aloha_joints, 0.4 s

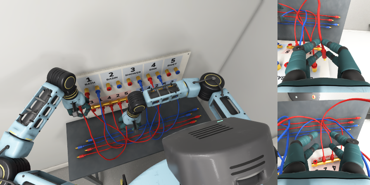R joints 88 10 -94 100 86 -75 2, 381 92 212, 1 20 -98, 4 98 20, 28, tips 18 -22 131, 19 22 131, -19 22 131, -19 -22 131. L joints 99 62 -84 104 98 -103 -43, 458 286 335, -1 0 -100, -6 100 0, 1, tips 19 2 129, 19 -16 132, -19 -11 130, -19 13 130. Torso joints 833. Base. Camera 53 144 970, 55 -18 -82, -29 -96 1
[1.730, 1.086, -1.468, 1.819, 1.706, -1.790, -0.755, 0.01, 0.019, 0.002, 0.129, 0.019, -0.016, 0.132, -0.019, -0.011, 0.130, -0.019, 0.013, 0.130, 1.535, 0.181, -1.634, 1.742, 1.508, -1.303, 0.032, 0.25, 0.018, -0.022, 0.131, 0.019, 0.022, 0.131, -0.019, 0.022, 0.131, -0.019, -0.022, 0.131, 0.833, 0.000, 0.000, 0.000]

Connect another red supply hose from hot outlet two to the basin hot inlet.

[1.711, 0.862, -1.472, 1.783, 1.703, -1.750, -0.684, 0.00, 0.019, -0.018, 0.117, 0.019, 0.020, 0.110, -0.019, 0.019, 0.111, -0.019, -0.017, 0.112, 1.632, 0.370, -1.621, 2.065, 1.584, -1.444, 0.334, 0.25, 0.018, -0.022, 0.131, 0.019, 0.023, 0.131, -0.019, 0.022, 0.131, -0.019, -0.022, 0.131, 0.833, 0.000, 0.000, 0.000]
